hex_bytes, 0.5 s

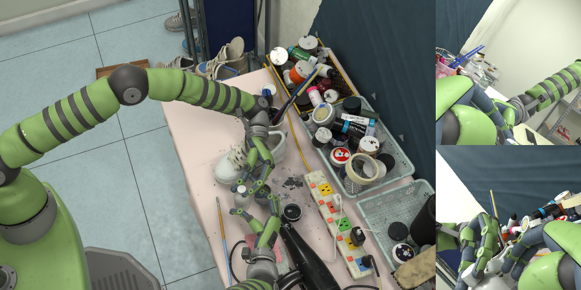R -9 1213 565, -50 31 81, 81 -14 56, 66, tips 15 1 145, 23 82 144, 6 82 144. L -22 1171 588, -55 29 -78, -75 24 62, 7, tips 16 -25 147, 15 -59 144, 7 -37 68. Camera 2106, -6 85 53, 100 7 0

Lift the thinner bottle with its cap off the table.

7F374697BBA488D6CF98E7F685A80180079F8017FF79F801800800800800800800FFC7E780B803800800800800800800
